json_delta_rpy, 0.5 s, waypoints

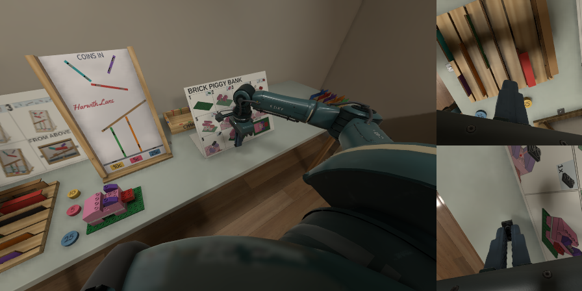R 461 -349 68, 1 0 -100, 99 -15 1, 8. L 566 413 163, 1 1 -100, 86 -51 0, 0. Base. Head -30 43. Camera 101 -42 484, 63 -37 -68, -50 -87 0

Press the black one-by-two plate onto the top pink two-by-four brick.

{"right": {"position": {"x": 0.6, "y": 196.4, "z": 45.1}, "rotation": {"roll": 0.9, "pitch": 0.6, "yaw": -34.7}, "grip": 0.00}, "left": {"position": {"x": 0.0, "y": 0.1, "z": -0.2}}, "base": {"forward": 0.1, "left": 0.1, "turn_left": 0.0}, "head": {"pan": 0.2, "tilt": 0.0}}
